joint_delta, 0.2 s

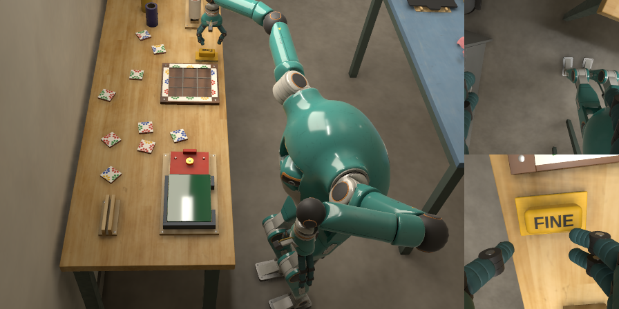R joints 129 129 -120 58 100 -89 -29, 185 -789 83, -1 0 -100, 95 -32 -1, 56, tips 0 -37 145, 12 36 146, -12 36 147. L joints 59 132 -20 122 -47 92 -62, 298 378 240, 0 0 -100, 0 -100 0, 126, tips 0 75 145, 12 -74 147, -12 -74 147. Torso joints 437. Base. Camera 768 955 1518, -25 -59 -77, -95 31 7

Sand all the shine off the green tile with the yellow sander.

R499501502503498500502500t500499500i500500500m500500500 L500500500500500500500500 B500500500
